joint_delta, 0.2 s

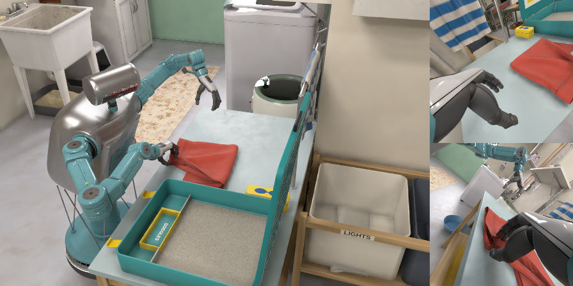R joints 113 51 -85 142 69 -40 30, 431 -16 837, 11 32 -94, 29 89 34, 31, tips 15 24 125, 21 70 126, 5 70 125. L joints 148 85 -94 122 107 -79 37, 480 306 928, -15 -29 -95, -98 18 10, 70, tips 15 -4 124, 21 -89 125, 4 -89 125. Torso joints 70. Base. Camera 1093 -1264 1893, -28 77 -57, 95 32 -4

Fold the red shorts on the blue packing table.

R537500524506540466524518t500489500i500513499m500514500 L496486502512489512516499t500500500i500500500m500500500 B500500500
